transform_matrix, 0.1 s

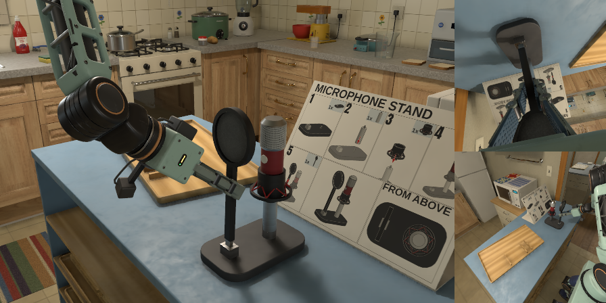R 421 -436 157, 78 -1 -63, 1 100 -1, 17. Base. Camera 8 -957 490, 57 73 -37, 79 -62 0
matrix: -0.628 0.008 0.778 0.421 -0.002 1.000 -0.011 -0.436 -0.778 -0.009 -0.628 0.157; gripper: 0.017
base: 0.000 0.000 0.000

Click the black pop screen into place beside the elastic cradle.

matrix: -0.608 0.008 0.794 0.417 0.000 1.000 -0.010 -0.436 -0.794 -0.006 -0.608 0.154; gripper: 0.000
